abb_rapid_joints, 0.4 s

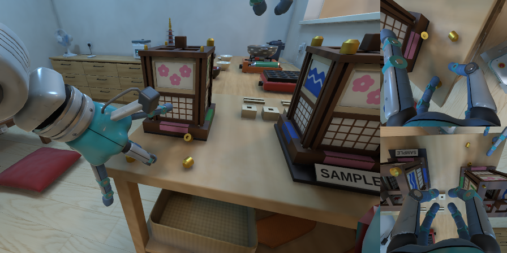R joints 87 103 -64 131 116 -93 62, 308 -366 261, 0 0 -100, 98 -20 0, 27, tips 0 -20 123, 20 0 123, 0 20 123, -20 0 123. L joints 79 16 -85 95 -119 42 -67, 380 -151 38, 11 -61 -78, -99 -17 -1, 27, tips 0 20 123, 93 0 111, 0 -20 123, -92 0 112. Torso joints 393. Base. Head -41 30. Camera 146 -59 229, 66 -57 -50, -65 -76 0
T_ROB_R: MoveAbsJ [87.4,102.9,-63.6,131.4,115.6,-93.2,61.5], vmax, fine, tool0;
T_ROB_R: g_MoveTo 27.3;
T_ROB_R: Set_thumb [0.0,-20.5,123.2];
T_ROB_R: Set_index [20.3,0.0,123.3];
T_ROB_R: Set_middle [0.0,20.2,123.5];
T_ROB_R: Set_ring [-20.4,0.0,123.1];
T_ROB_L: MoveAbsJ [79.4,16.4,-85.4,94.9,-119.0,42.0,-67.5], vmax, fine, tool0;
T_ROB_L: g_MoveTo 27.5;
T_ROB_L: Set_thumb [0.0,20.4,123.0];
T_ROB_L: Set_index [93.4,0.0,111.1];
T_ROB_L: Set_middle [0.0,-20.4,123.2];
T_ROB_L: Set_ring [-91.9,0.0,112.3];
Set_torso [393.0];
Set_base [0.0,0.0,0.0];
Set_head [-40.7,29.9];

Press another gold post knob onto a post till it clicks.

T_ROB_R: MoveAbsJ [87.4,102.9,-63.6,131.4,115.6,-93.2,61.6], vmax, fine, tool0;
T_ROB_R: g_MoveTo 26.9;
T_ROB_R: Set_thumb [0.0,-20.6,123.2];
T_ROB_R: Set_index [19.8,0.0,123.4];
T_ROB_R: Set_middle [0.0,20.3,123.4];
T_ROB_R: Set_ring [-20.1,0.0,123.4];
T_ROB_L: MoveAbsJ [64.3,18.5,-81.9,101.6,-143.3,33.1,-59.9], vmax, fine, tool0;
T_ROB_L: g_MoveTo 28.1;
T_ROB_L: Set_thumb [0.0,20.5,123.0];
T_ROB_L: Set_index [95.6,0.0,108.9];
T_ROB_L: Set_middle [0.0,-21.1,123.2];
T_ROB_L: Set_ring [-95.7,0.0,108.3];
